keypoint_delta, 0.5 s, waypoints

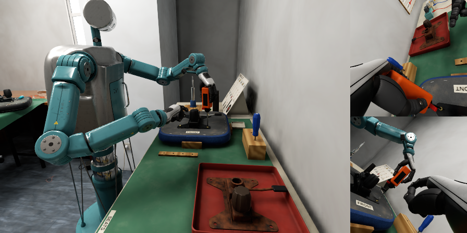R 15 305 820, 48 74 47, 53 -67 53, 0, tips 33 78 94, 29 110 121, 5 40 64. L 156 259 1025, 1 100 2, -53 -1 85, 34, tips 27 -22 124, 18 -73 125, 4 -69 124. Base. Camera 492, -2 32 95, 100 5 0

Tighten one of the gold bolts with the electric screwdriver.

R501500500t500500500i500500500m500500500 L500503499499499485498499518t480470490i503524493m500501500
